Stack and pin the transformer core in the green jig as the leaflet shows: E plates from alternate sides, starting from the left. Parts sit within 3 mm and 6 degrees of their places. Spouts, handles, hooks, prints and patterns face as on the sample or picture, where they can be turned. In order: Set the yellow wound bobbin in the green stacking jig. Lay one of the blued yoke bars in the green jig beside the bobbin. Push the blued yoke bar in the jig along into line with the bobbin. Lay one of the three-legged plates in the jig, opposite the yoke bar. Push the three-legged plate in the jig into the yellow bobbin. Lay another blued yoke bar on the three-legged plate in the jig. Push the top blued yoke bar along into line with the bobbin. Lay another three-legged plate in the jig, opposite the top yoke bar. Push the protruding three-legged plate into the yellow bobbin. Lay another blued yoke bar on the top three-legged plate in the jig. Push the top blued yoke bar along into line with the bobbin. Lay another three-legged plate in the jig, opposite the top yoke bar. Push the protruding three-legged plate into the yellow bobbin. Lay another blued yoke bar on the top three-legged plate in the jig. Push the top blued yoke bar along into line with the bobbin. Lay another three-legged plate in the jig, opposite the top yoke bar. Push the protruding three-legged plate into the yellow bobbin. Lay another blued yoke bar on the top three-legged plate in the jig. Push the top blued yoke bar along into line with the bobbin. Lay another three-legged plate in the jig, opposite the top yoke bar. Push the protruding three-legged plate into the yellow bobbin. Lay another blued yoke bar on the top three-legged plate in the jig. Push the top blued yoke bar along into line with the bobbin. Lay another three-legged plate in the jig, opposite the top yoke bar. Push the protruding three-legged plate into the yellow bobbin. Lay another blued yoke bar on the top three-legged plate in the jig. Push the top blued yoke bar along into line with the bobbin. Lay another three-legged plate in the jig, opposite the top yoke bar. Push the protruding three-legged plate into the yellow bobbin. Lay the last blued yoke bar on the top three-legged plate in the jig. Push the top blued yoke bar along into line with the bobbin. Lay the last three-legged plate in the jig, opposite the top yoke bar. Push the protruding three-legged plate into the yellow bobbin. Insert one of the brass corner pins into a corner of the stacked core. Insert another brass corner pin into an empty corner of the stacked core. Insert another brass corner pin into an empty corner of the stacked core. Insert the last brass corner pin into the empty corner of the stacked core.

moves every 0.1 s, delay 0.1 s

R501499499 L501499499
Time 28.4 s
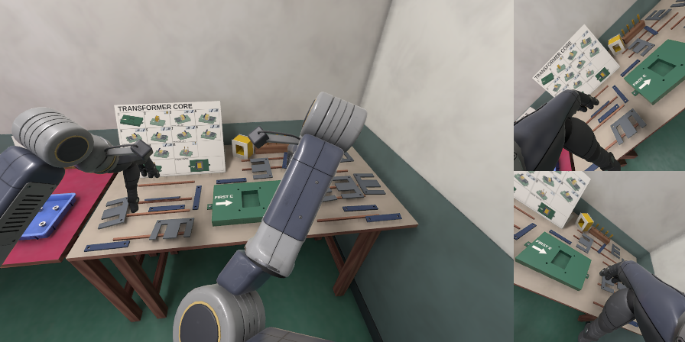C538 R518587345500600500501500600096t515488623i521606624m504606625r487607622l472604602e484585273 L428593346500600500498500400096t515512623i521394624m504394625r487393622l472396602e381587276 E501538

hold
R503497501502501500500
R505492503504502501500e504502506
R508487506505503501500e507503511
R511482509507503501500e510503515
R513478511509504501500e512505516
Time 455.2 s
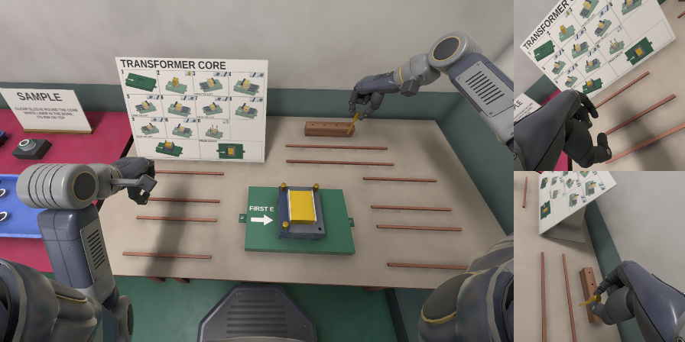C555 R567608369499600501424498564002t516534624i517557625m507545563r490543556l478541551e612565280 L428621318499600500500500400016t517475606i517431607m506457574r490460566l479461560e421632246 E500555

R476489451499492500500
R477489450500491500500
R477489450500491500500e510497477
R477490450499491500500e508496479
R477490451499490500500e507498480
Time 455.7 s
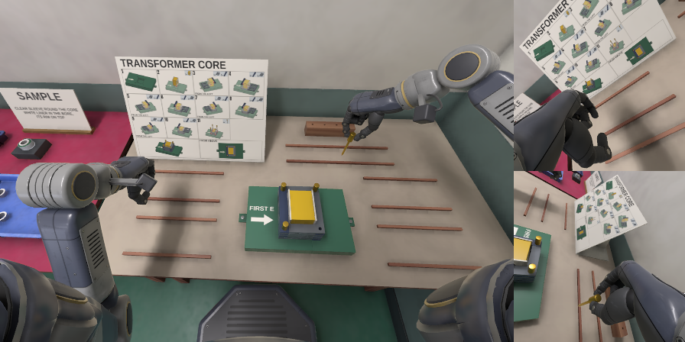C555 R554603342499600500414499552002t516534624i517557625m507545563r490543556l478541551e619564266 L428621318499600500500500400016t517475606i517431607m506457574r490460566l479461560e421632246 E500555

R477490451500489500500e506499481
R477491450500489500500e505499482
R477491450500488500500e504499484
R477492450500487500500e502501488
R477494450499486500500e501501492
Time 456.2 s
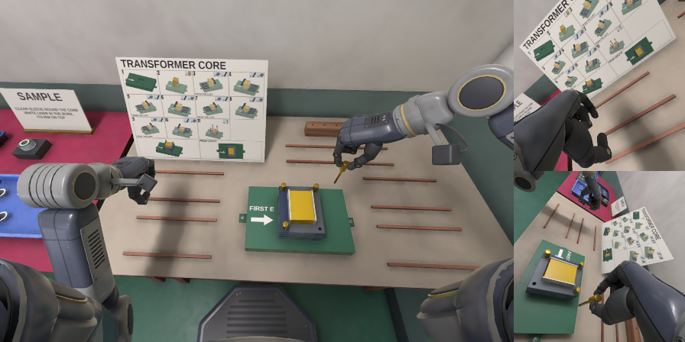C555 R542599315500600501405500532002t516534624i517557625m507545563r490543556l478541551e621563256 L428621318499600500500500400016t517475606i517431607m506457574r490460566l479461560e421632246 E500555

R478497451499485500500e502502492
R481505456500484500500e500505495
R484513464500484500500
R491519478500489500500
R496520491500494500500
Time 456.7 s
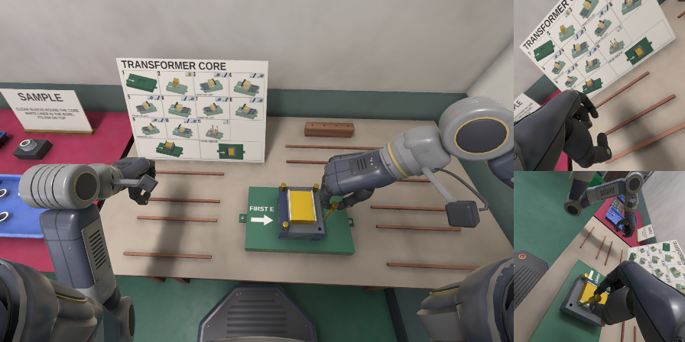C555 R533603295500600501400500506002t516534624i517557625m507545563r490543556l478541551e622568254 L428622318499600500500500400016t517475606i517431607m506457574r490460566l479461560e422632246 E500555

R499513497
hold
hold
hold
R499500500499500500500
R500503501498500500500t503514495i502486495
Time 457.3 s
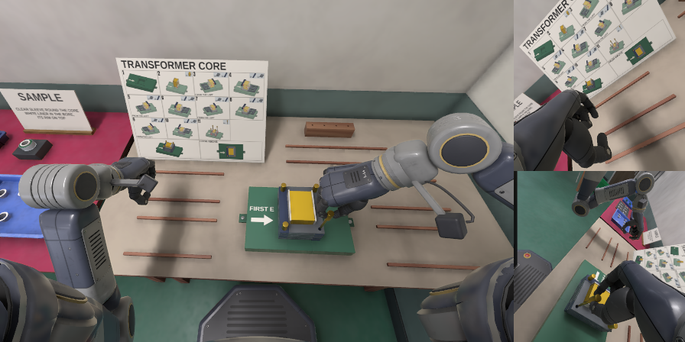C555 R533607294500600501400500504002t516534624i517557625m507545563r490543556l478541551e621570254 L428622318499600500500500400016t517475606i517431607m506457574r490460566l479461560e422632246 E500555

R500505501
R500505500
R500504499
R500505499
R499505499
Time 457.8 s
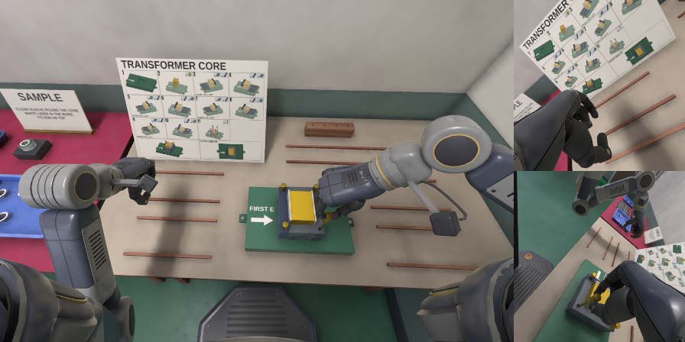C555 R533610295500600499400500504002t517534624i517558626m507545563r490543556l478541551e621572254 L428622318499600500500500400016t517475606i517431607m506457574r490460566l479461560e422632246 E500555

R499505499e501498500
R500505498e501499498
R500505498
R500505499
R500505499
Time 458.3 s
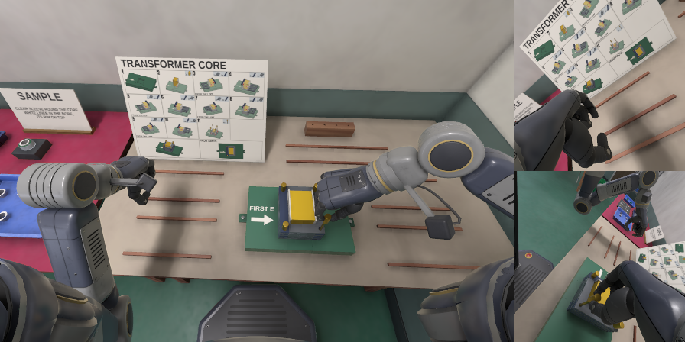C555 R533612294500600499400500504002t517534624i517558626m507545563r490543556l478541551e621572253 L428621318499600500500500400016t517475606i517431607m506457574r490460566l479461560e421632246 E500555

R500505499
R499505499
R499505499
R500505499
R500505499
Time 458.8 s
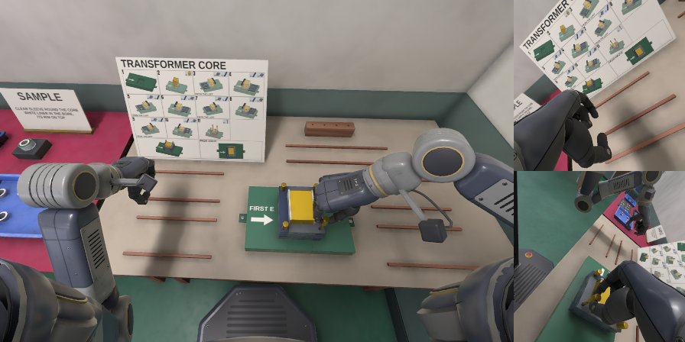C555 R533615294500600499400500504002t517534624i517558626m507545563r490543556l478541551e621574252 L428621318499600500500500400016t517475606i517431607m506457574r490460566l479461560e421632246 E500555

R500505499
R500505500
R500505500t501513496
R500505499
R500505499
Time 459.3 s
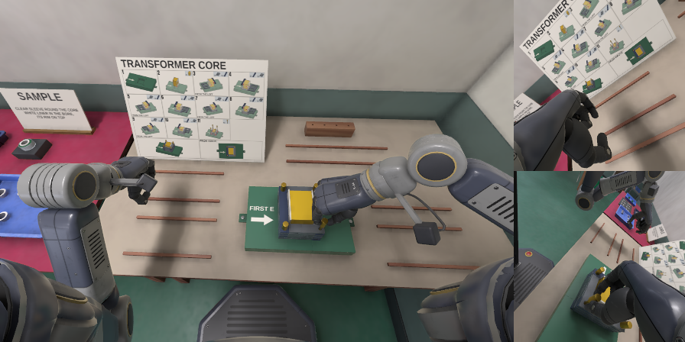C555 R533619295500600499400500504002t517534624i517558626m507545563r490543556l478541551e620576252 L428621318499600500500500400016t517475606i517431607m506457574r490460566l479461560e421632246 E500555

R500505499
R500505499
R499505499
R499505499
R500505499
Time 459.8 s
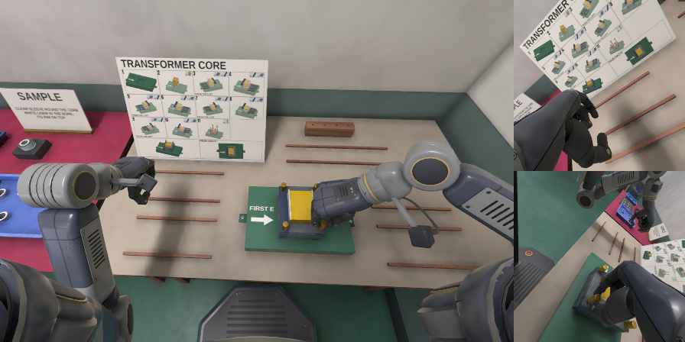C555 R533622295500600499400500504002t516534624i517557626m507545563r490543556l478541551e620577251 L428621318499600500500500400016t517475606i517431607m506457574r490460566l479461560e421632246 E500555

R500505499
R500505499
R500504499
hold
hold
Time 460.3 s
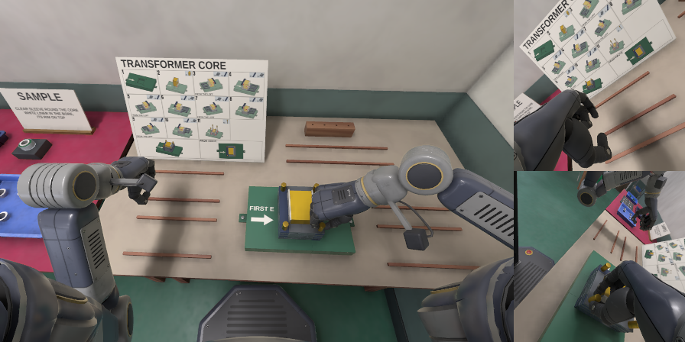C555 R533624295500600499400500504002t516534624i517557626m507545563r490543556l478541551e620579250 L428621318499600500500500400016t517475606i517431607m506457574r490460566l479461560e421632246 E500555

Rt500511497i501488496
R500498499t500504499i500495499
R500497499t500499500i500501500e501494502
R499495499t501498500i501502500e501494503
R499492499t500497500i500503500
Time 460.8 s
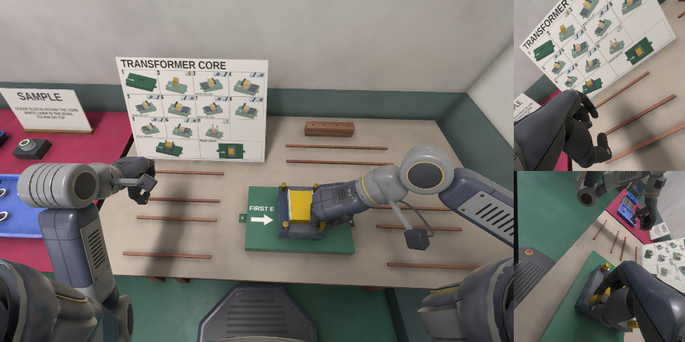C555 R533623295500600499400500504005t516532624i516559626m507545563r490543556l478541551e620577251 L428621318499600500500500400016t517475606i517431607m506457574r490460566l479461560e421632246 E500555

R500488499t500496500i500504500
R500487499t499494500i499508500m500500502r500500503l501498502
R499487499m500499507r500499504l500498505
R499492499m500499505r500496505l500498505
R500497499m500499507r500498505l500500503
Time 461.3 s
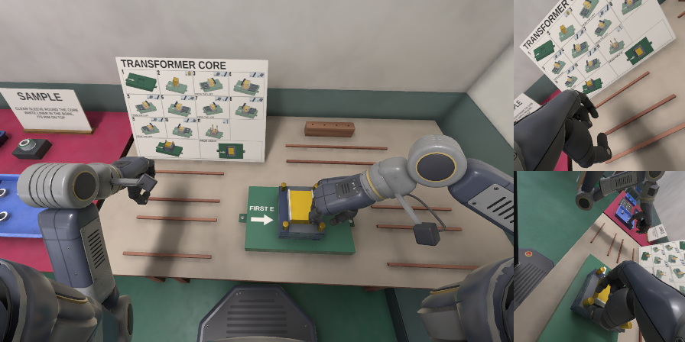C555 R533617295500600499400500504015t515526624i516568626m507544568r490541560l478539555e621575252 L428621318499600500500500400016t517475606i517431607m506457574r490460566l479461560e421632246 E500555

Rm499499505r500501504l501500502
Rm499500505r500501503l501500502
R501499500500501500500t500497500i500503499r500500502
R504496503500507500500t500489500i500511499l500500502
R508494506500513500500i499511500r500499501
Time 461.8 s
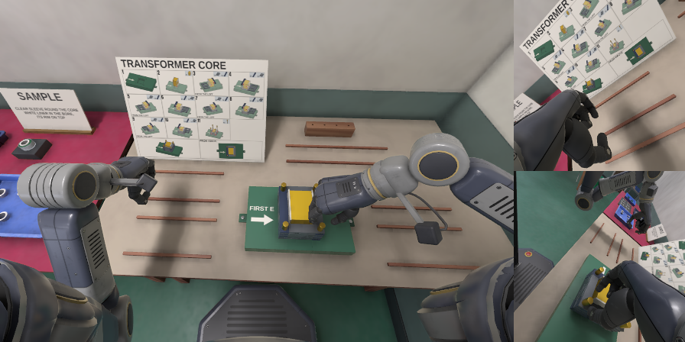C555 R534617295500600499400500508021t515522624i516572625m506544574r490541565l479539558e621574251 L428621318499600500500500400016t517475606i517431607m506457574r490460566l479461560e421632246 E500555

R511495507500516500500
R512496508500518500500r500500501e502492482
R513498509500519500500
R513499509500519500500
R512500509501519500500
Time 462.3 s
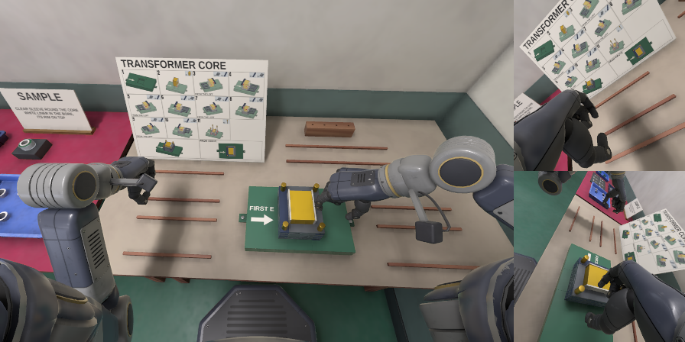C555 R541615300499600498409500540032t515514624i515580626m506544574r490540566l478539559e622572241 L428621318499600500500500400016t517475606i517431607m506457574r490460566l479461560e421632246 E500555

R512500509501519499500
R513501509500519499500
R513501509500519500500e499494490
R512501509501519500500e499494491
R513501509501519500500e499496492
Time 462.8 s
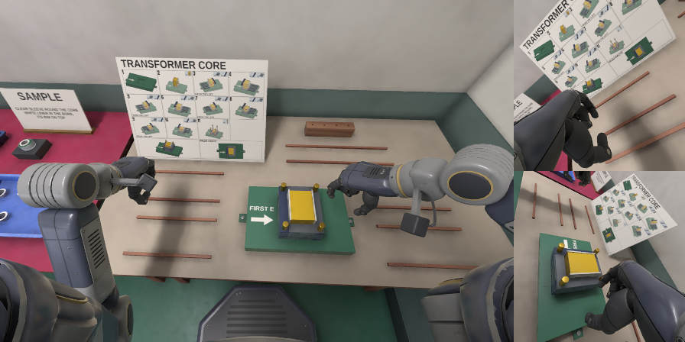C555 R548616306500600499429500570032t515514624i515580626m506544574r490540566l478539559e622570234 L428622318499600500500500400016t517475606i517431607m506457574r490460566l479461560e421632246 E500555

R513501509500519500500
R512502509500519499500
R512502509500519499500
R512502509500519500500
R512503509501519500500
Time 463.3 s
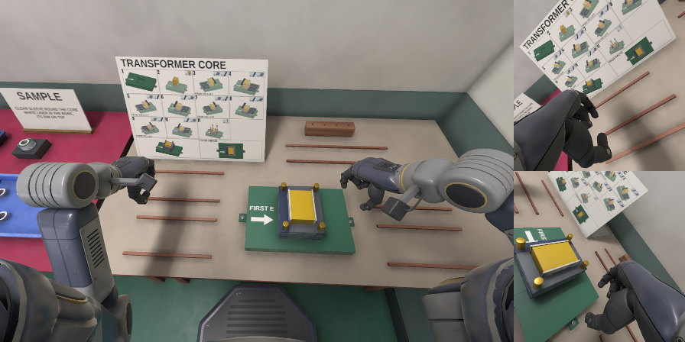C555 R555617311500600499459501591032t515514624i515580626m506544574r490540566l478539559e622569233 L428621318499600500500500400016t517475606i517431607m506457574r490460566l479461560e421631247 E500555

R512504509501519500500
R513504509500519500500
R513505509500519499500
R511507508500518499500
R509508506500515500500
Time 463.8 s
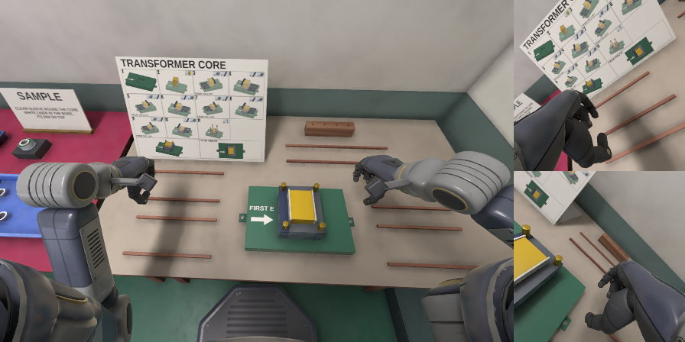C555 R561620317500600500493500600032t515514624i515580626m506544574r490540566l478539559e621574236 L428621318499600500500500400016t517475606i517431607m506457574r490460566l479461560e421631247 E500555

R505505503500508500500
R501502500
hold
hold
hold
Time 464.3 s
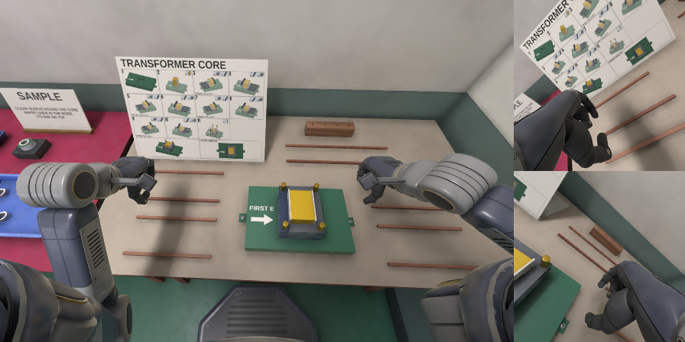C555 R563621318500600500500500600032t515514624i515580626m506544574r490540566l478539559e621576237 L428621318499600500500500400016t517475606i517431607m506457574r490460566l479461560e421631247 E500555

hold
hold
hold
hold
hold
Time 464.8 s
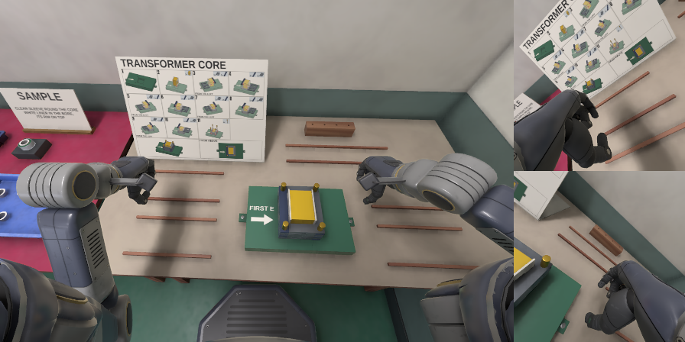C555 R563621318500600500500500600032t515514624i515580626m506544574r490540566l478539559e621576237 L428621318499600500500500400016t517475606i517431607m506457574r490460566l479461560e421631247 E500555

done
